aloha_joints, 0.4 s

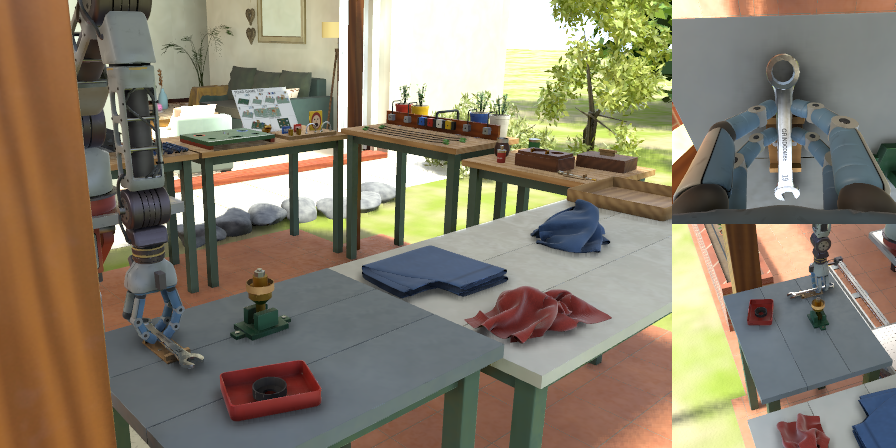R joints 2 47 130 1 3 -93, 584 -13 23, 1 0 -100, 0 100 0, 13, tips 19 -14 146, 18 15 146, -18 15 146, -18 -15 146. Torso joints 556. Camera 1692 -491 590, -73 62 -29, 65 76 0
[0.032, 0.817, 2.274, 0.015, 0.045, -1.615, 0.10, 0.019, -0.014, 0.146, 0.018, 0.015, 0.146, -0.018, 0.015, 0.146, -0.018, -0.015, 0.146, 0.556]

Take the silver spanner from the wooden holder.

[0.032, 0.774, 2.287, 0.009, 0.076, -1.662, 0.00, 0.019, 0.007, 0.136, 0.018, -0.015, 0.131, -0.018, -0.014, 0.130, -0.018, 0.015, 0.131, 0.556]
